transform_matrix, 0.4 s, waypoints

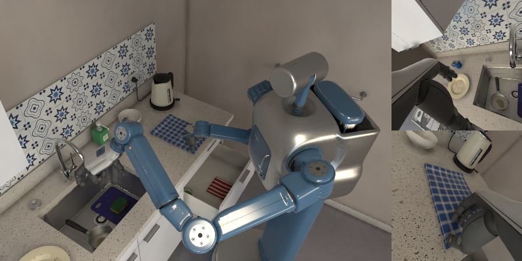R 336 -519 958, 0 0 -100, 1 -100 0, 38, tips 21 37 176, 33 96 178, 9 96 178, -14 57 94, -30 56 85. L 832 -45 1355, 0 0 -100, -100 0 0, 136, tips 21 16 175, 34 -148 177, 9 -149 178, -14 -57 94, -30 -56 85. Camera 726 867 2432, -21 -70 -68, -97 25 5
right matrix: 1.000 0.006 0.003 0.336 0.006 -1.000 0.002 -0.519 0.003 -0.002 -1.000 0.958; gripper: 0.038; thumb: 0.021 0.037 0.176; index: 0.033 0.096 0.178; middle: 0.009 0.096 0.178; ring: -0.014 0.057 0.094; little: -0.030 0.056 0.085
left matrix: 0.000 -1.000 -0.003 0.832 -1.000 0.000 0.002 -0.045 -0.002 0.003 -1.000 1.355; gripper: 0.136; thumb: 0.021 0.016 0.175; index: 0.034 -0.148 0.177; middle: 0.009 -0.149 0.178; ring: -0.014 -0.057 0.094; little: -0.030 -0.056 0.085

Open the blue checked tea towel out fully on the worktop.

right matrix: 1.000 0.006 0.003 0.337 0.006 -1.000 0.002 -0.519 0.003 -0.002 -1.000 0.955; gripper: 0.039; thumb: 0.021 0.036 0.176; index: 0.033 0.097 0.178; middle: 0.009 0.097 0.178
left matrix: 0.000 -1.000 -0.001 0.833 -1.000 0.000 0.001 -0.045 -0.001 0.001 -1.000 1.355; index: 0.033 -0.148 0.177; middle: 0.008 -0.149 0.178
